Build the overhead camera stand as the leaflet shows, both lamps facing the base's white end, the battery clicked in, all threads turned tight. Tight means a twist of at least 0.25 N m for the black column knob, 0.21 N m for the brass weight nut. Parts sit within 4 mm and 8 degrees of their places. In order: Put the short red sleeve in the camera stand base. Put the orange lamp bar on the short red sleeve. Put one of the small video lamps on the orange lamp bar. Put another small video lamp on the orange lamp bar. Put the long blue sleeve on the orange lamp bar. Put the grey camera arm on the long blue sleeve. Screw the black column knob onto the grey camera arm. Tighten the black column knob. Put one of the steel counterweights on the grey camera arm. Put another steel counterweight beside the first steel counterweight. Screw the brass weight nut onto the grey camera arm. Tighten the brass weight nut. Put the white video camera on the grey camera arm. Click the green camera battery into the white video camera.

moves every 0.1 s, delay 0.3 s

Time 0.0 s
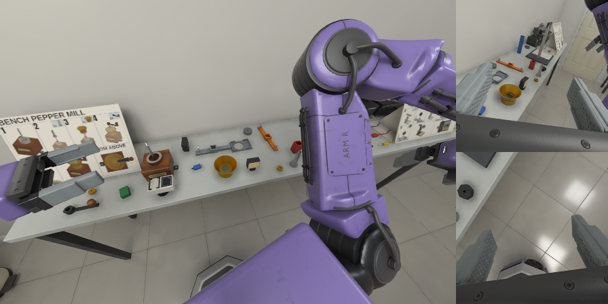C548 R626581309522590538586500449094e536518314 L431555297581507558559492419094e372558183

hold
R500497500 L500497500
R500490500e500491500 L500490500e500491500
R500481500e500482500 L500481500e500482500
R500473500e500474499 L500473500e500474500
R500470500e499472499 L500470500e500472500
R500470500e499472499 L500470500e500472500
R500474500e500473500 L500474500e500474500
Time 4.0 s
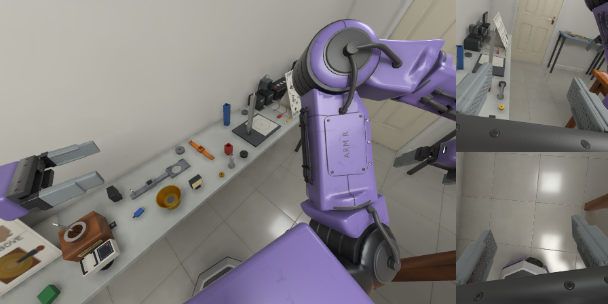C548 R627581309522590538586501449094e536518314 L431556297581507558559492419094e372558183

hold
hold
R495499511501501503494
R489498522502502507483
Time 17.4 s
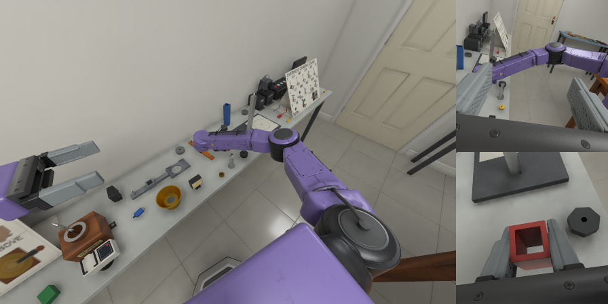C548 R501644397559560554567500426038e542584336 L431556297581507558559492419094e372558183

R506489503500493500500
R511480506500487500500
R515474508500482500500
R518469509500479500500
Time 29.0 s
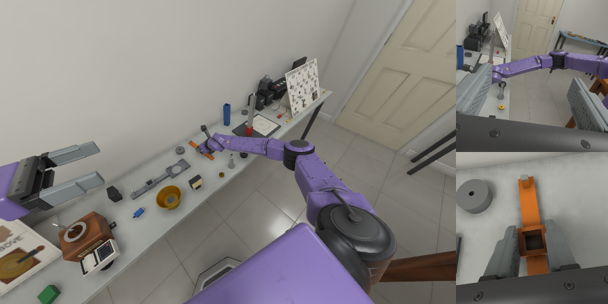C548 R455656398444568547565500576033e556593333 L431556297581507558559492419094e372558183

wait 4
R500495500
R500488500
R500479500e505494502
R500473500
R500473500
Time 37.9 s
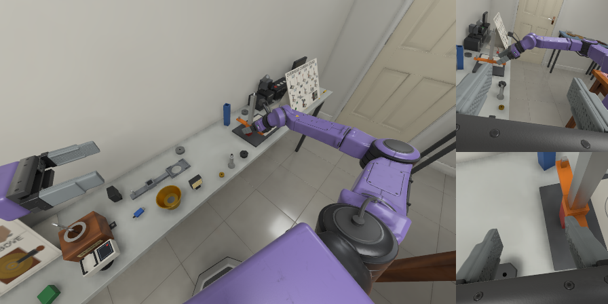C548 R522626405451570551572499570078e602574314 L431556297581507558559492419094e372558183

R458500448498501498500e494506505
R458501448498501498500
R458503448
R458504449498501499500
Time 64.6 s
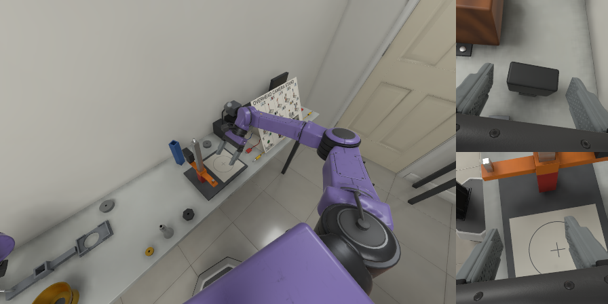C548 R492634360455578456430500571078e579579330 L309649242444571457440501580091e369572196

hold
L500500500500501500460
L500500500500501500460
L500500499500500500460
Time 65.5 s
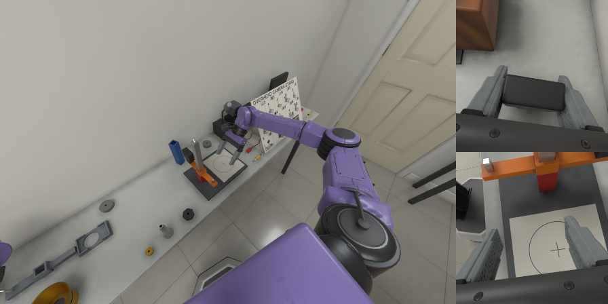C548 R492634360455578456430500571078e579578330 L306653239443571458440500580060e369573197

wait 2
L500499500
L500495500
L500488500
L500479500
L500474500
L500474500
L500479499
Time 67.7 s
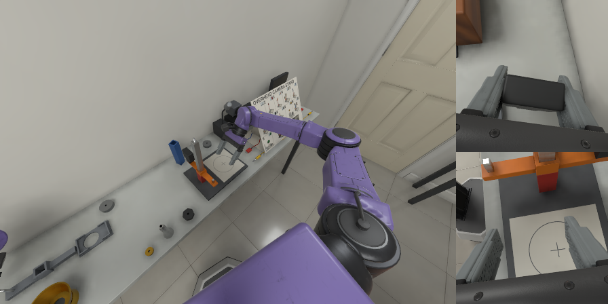C548 R492634360455578456430500571078e579578330 L313643254441576471460504591060e368569197

L531501546501523494500
L533500545501523494500
L534500544501523494500
L536499543501523494500
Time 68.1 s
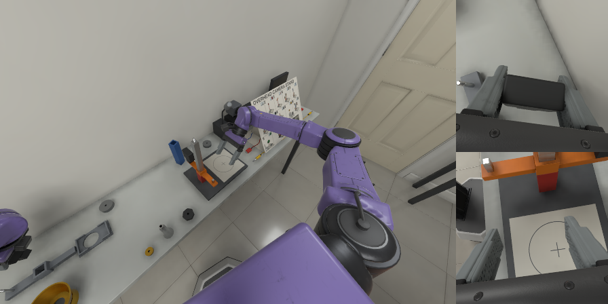C548 R492634360455578456430500571078e579578330 L321643269443581485482505598060e368569201

L538499542501523495500e500500513
L539498541501523495500e500502512
L540498539501523496500
L541497537501523496500
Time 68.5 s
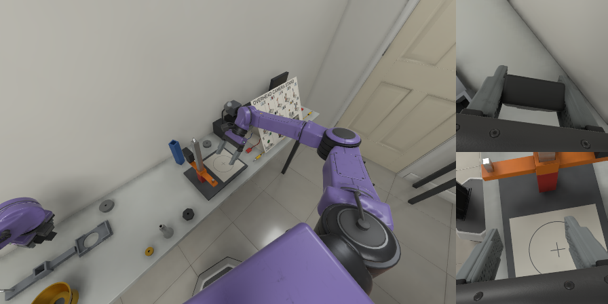C548 R492634360455578456430500571078e579578330 L332643285447584501510505599060e368568206

L543497535502523496500
L544496533502523496500
L545496532502523497500
L546495530501523497500e502500514
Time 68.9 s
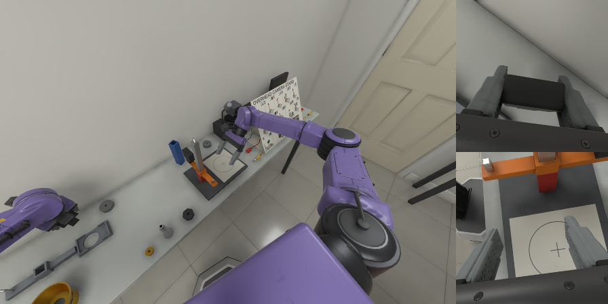C548 R492634360455578456430500571078e579579330 L346643299453587515536503593060e368568211

L547495529501523498500e502501514
L548494527502523498500e502501512
L549494526503524498500e502502512
L549494523503524498500
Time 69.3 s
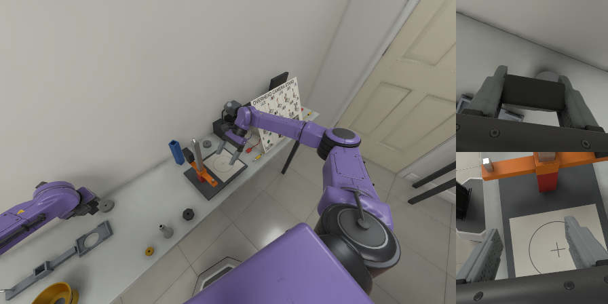C548 R492634360455578456430500571078e579578330 L361642310463588529560500580060e369567215

L550494521503524498500
L551493519503523499500
L552493517503523499500
L552493515503523499500e503502512
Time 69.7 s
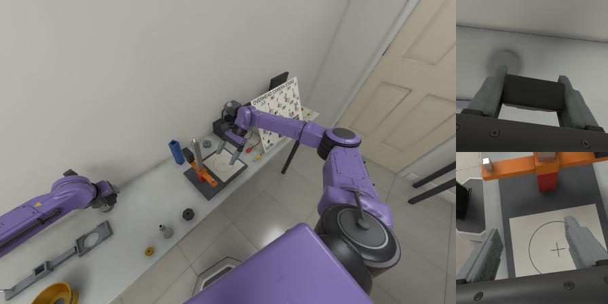C548 R492634360455578456430500571078e579578330 L377640319474588539580497560060e369568220

L552493513503523499500e503503511
L553492511504523499500e504504513
L553491510504523499500
L554491507504523499500
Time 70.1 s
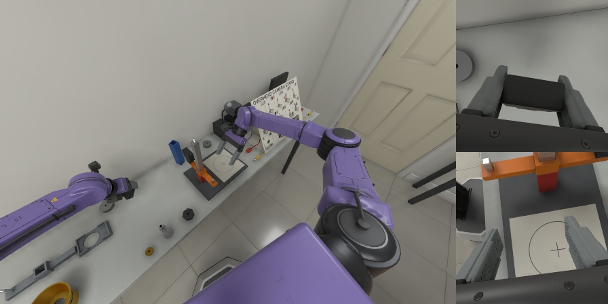C548 R492634360455578456430500571078e579578330 L395638325487587548593494536060e371567225

L554491505505523499500
L554490503505523499500e504502511
L554490501505523499500e504504511
L553491499506523499500
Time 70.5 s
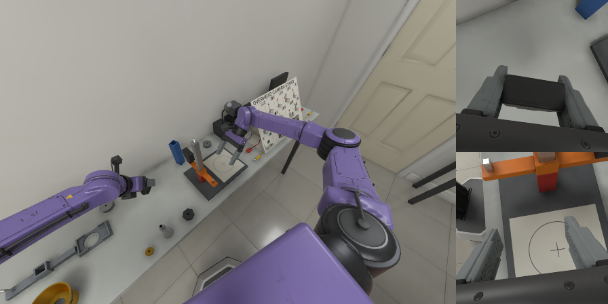C548 R492634360455578456430500571078e579579330 L413635329502585553599493509060e372568229

L554490497506523500500
L553489495507523500500
L553489493507523499500e506503513
L552489490507522499500e506505511
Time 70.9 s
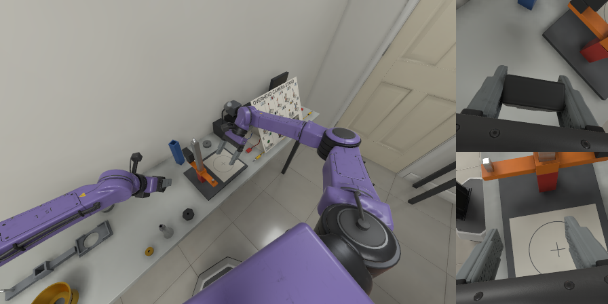C548 R492634360455578456430500571078e579578330 L432632330517581555598492481060e374569233

L552489488507522499500
L552489487507522499500
L550489486507521499500
L542491488506518499500
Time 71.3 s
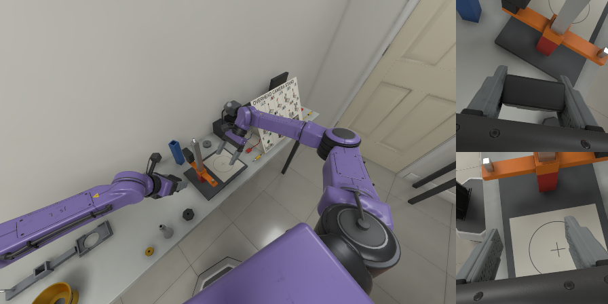C548 R492634360455578456430500571078e579579330 L450629328532577555589495455060e376569238

L532493490505514499500e505503509
L518496494e503503506
L508498497501504499500e501503502
Le500501500
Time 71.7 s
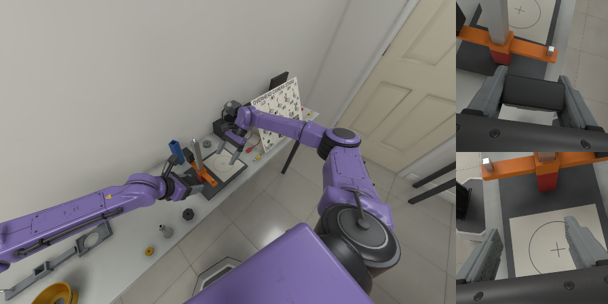C548 R492634360455578456430500571078e579578330 L467625324546572552575499434060e378569243

hold
hold
hold
hold
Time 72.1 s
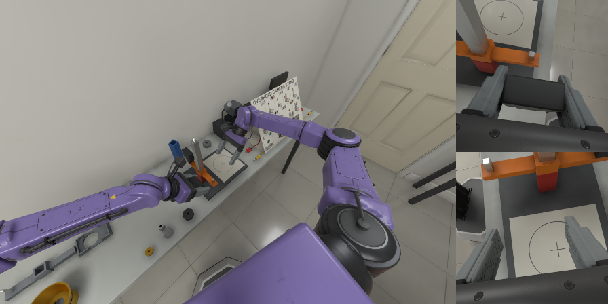C548 R492633360455578456430500571078e579578330 L472624322550571550570500429060e379570244

L499499500
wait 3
L507499508
L515499516
L526499526e522501531
L532499532e529503534
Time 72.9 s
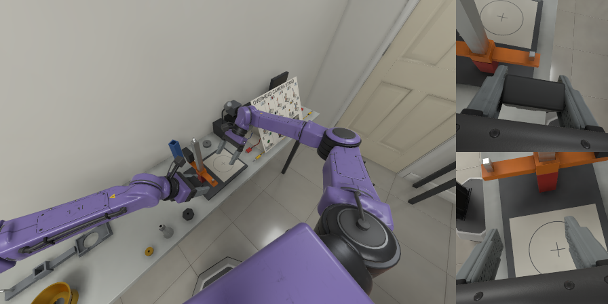C548 R492633360455578456430500571078e579578330 L471623322550571550570500429060e379570244

L531503530e529507532
L524507524
L514511513
L506512506
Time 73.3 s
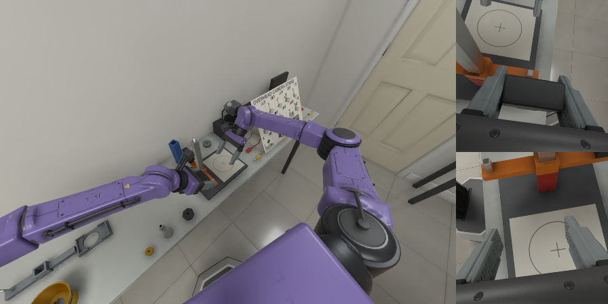C548 R492633360455578456430500571078e579578330 L478623330550571549570500429060e385570252

L501512501
L500511500
hold
hold
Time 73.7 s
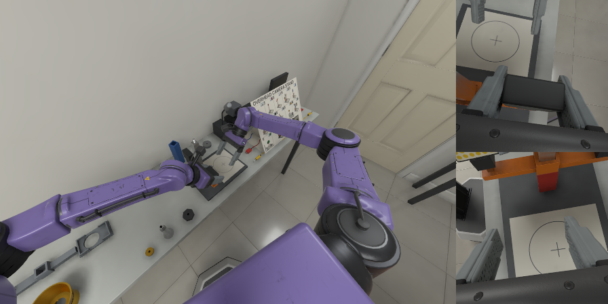C548 R492635360455578456430500571078e579579330 L485628336550571549570500429060e391573259

hold
hold
L500503500
L500506500
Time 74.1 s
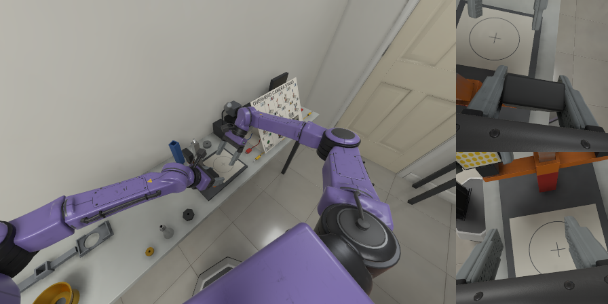C548 R492635360455578456430500571078e579579330 L485630336550571550570500429060e392575259

L500508500
L499507500
L499505500
hold
hold
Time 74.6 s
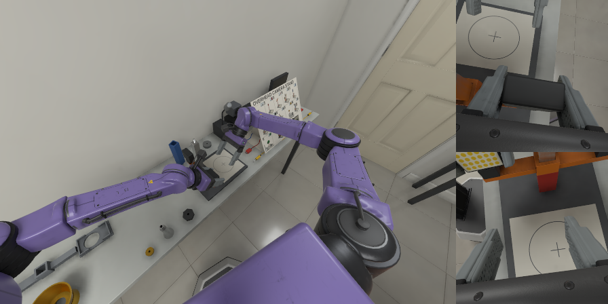C548 R492635360455578456430500571078e579579330 L485632336550571550570500429060e392575259

hold
L500501500500500500518
hold
hold
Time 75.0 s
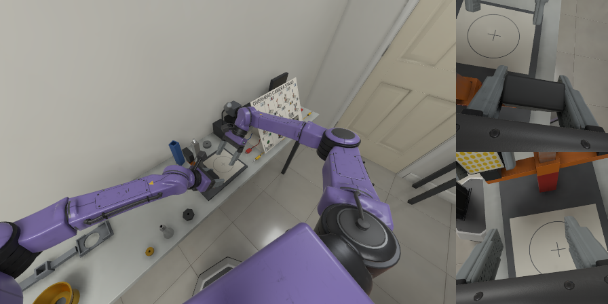C548 R492635360455578456430500571078e579579330 L485633336550571550570500429060e392576259

L500500500
L499498499
L495492495e495497496
L489484489e486492488
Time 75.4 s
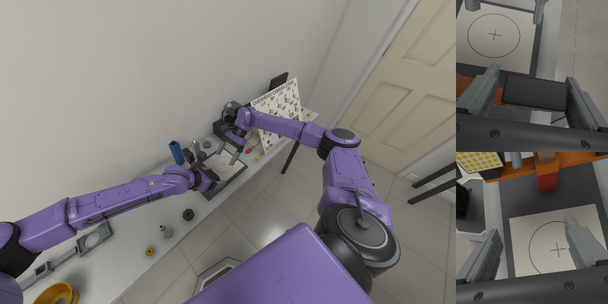C548 R492635360455578456430500571078e579579330 L485633336550571550570500429078e392576259

L481474482e480487481
Re500501500 L477468478e477478476
L483474482e484468482
L491486490e498458494
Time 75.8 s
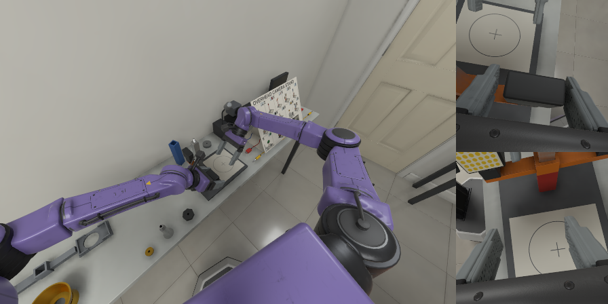C548 R492634360455578456430500571078e579579330 L483630335550571550570500429078e390574257

Le508452502
Le515450505
Le519450505
L499500499e523451504
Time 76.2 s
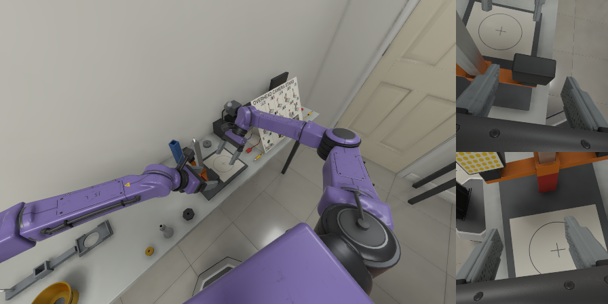C548 R492633360455578456430500571078e579579330 L477622329551570550570500429078e385565252

Le527451503
Le532453503
L499500500500500501478e535455502
L489495501500499500500e545446496
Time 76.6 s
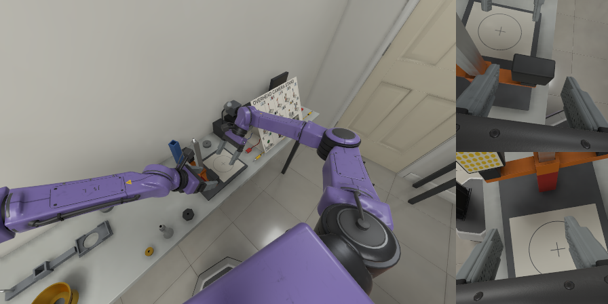C548 R492634360455578456430500571078e579579330 L477622329551570550570500429078e390548253

L473489503501497500500e554440488
L456487514502493499500e544453486
L445491525503490498500e523477491
L440496533503489497500e503497499
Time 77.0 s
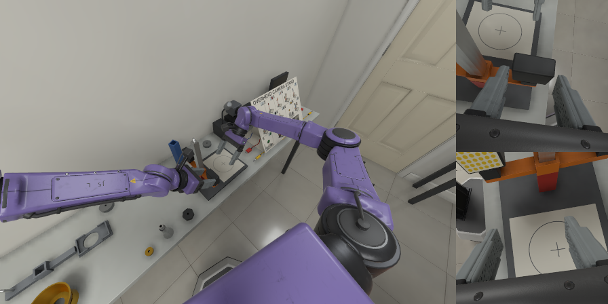C548 R492634360455578456430500571078e579579330 L477621328551571550570500429056e402531253

L438499537503489497500
L438501538504489497500
L439503537504489498500
L439505536504488498500
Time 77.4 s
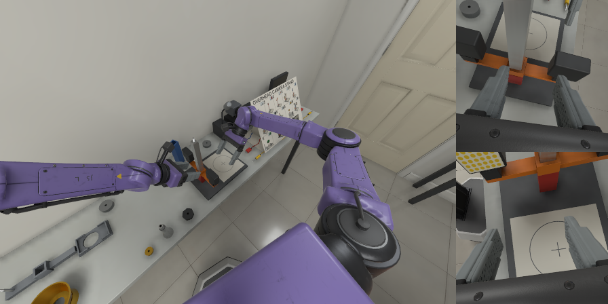C548 R492633360455578456430500571078e579579330 L460618335547568557577500436056e412520251

L440507536504488498500
L448508531504490498500
L459508525503492498500
L474506515502495499500
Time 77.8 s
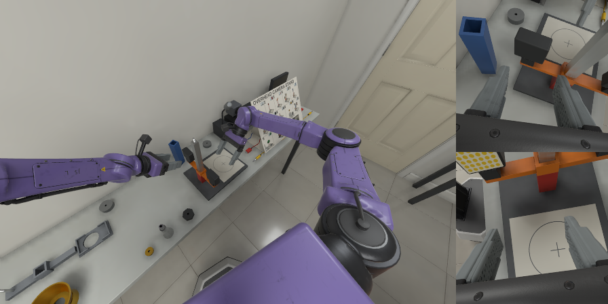C548 R492634360455578456430500571078e579579330 L436619350540563566585500448056e408527254

hold
hold
hold
hold
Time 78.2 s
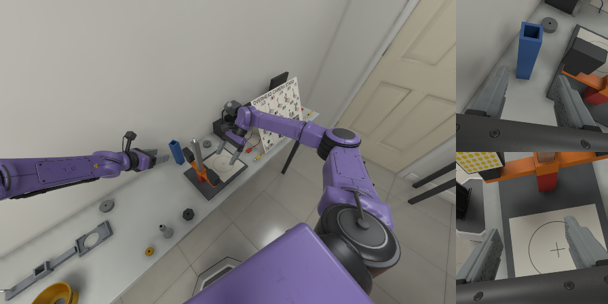C548 R492634360455578456430500571078e579579330 L424621357536561571589499455056e406531256

L503506506
L507513513
L512521521
L514525526
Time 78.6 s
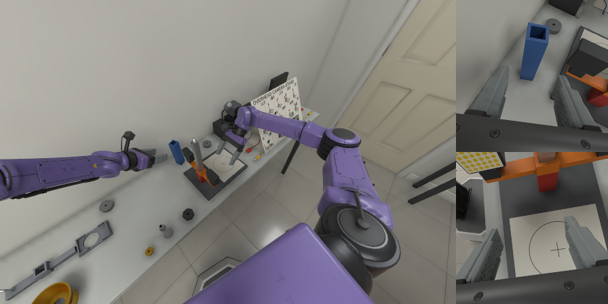C548 R492634360455578456430500571078e579579330 L423622358536560571590500456056e405532256

L515526527500499500500
L514524527
L513522525
L512521525
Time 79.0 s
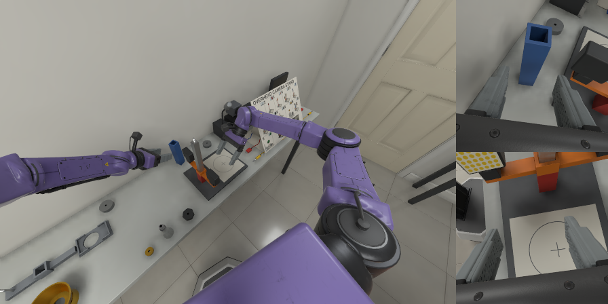C548 R492634360455578456430500571078e579579330 L426628364536560571590500456056e408538262

L512520524
L511520523
L510516520
L508513516
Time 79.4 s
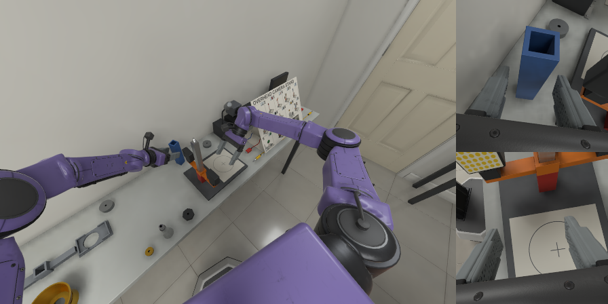C548 R492634360455578456430500571078e579579330 L430636373535561571590499456056e414548269

L505507510
hold
hold
L500500500501500500460
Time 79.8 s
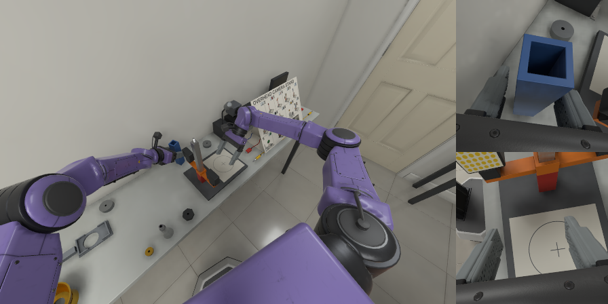C548 R492634360455578456430500571078e579579330 L434642380535561571590499456056e420557274

L500500500501500500460
L500500500500500500460
L500500501500500500490
L500500501500500500490
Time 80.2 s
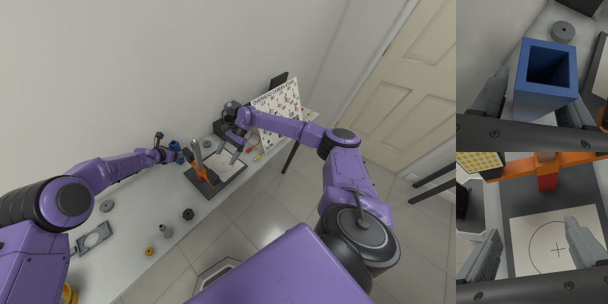C548 R492634360455578456430500571078e579579330 L435643381535560572590500456054e421559275

L500500500500500500490
L500500500
hold
hold
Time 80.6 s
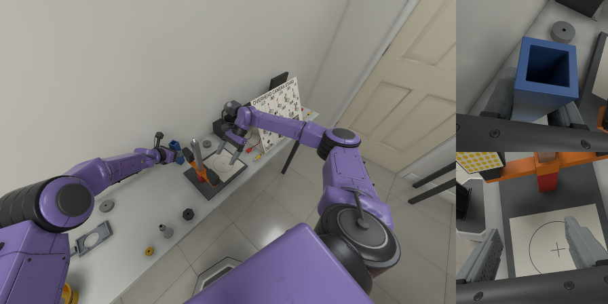C548 R492634360455578456430500571078e579579330 L435643381535560572590500456039e421559275

hold
L500499500
L500494500
L500488500
L500479500
L500473499
L500473499
L500477499
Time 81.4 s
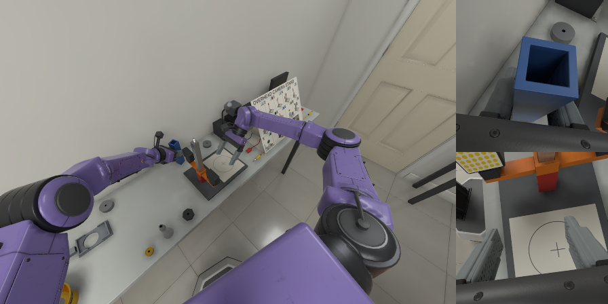C548 R492634360455578456430500571078e579579330 L435641381535560572590500456039e422558274

L500486499
hold
hold
hold
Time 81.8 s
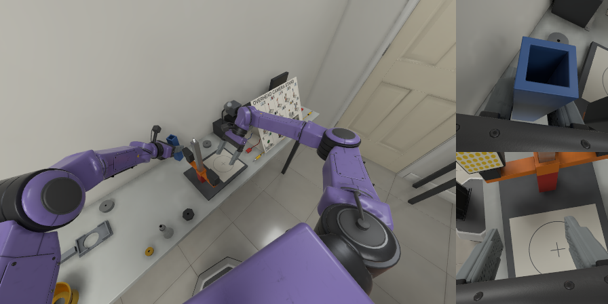C548 R492634360455578456430500571078e579579330 L435633381535560572590500456039e423551273

L500490496500501500500
L499478490500502500500e494480492
L497461483500503500500
R500499499 L496448476500505500500
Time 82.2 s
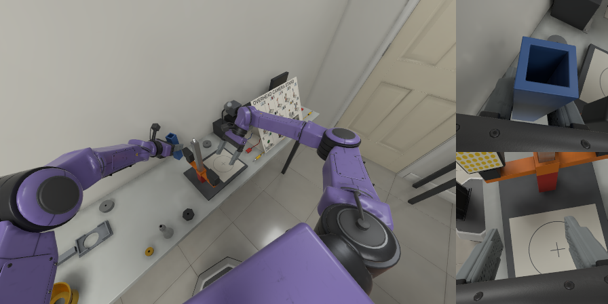C548 R492634360455578456430500571078e579579330 L435631381535560572590500456039e423550273

L496439473500506500500
L495436471500507500500
L495436471500507500500
L495436471500507500500
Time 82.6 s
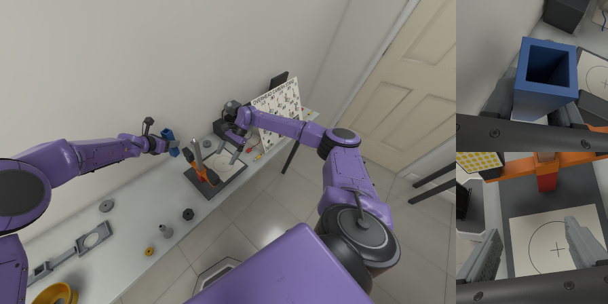C548 R492634360455578456430500571078e579579330 L434618375538560570588500453039e422540269

L496436470500506500500
L499437468499506500500
L505439464499507500500
L511443461499508500500
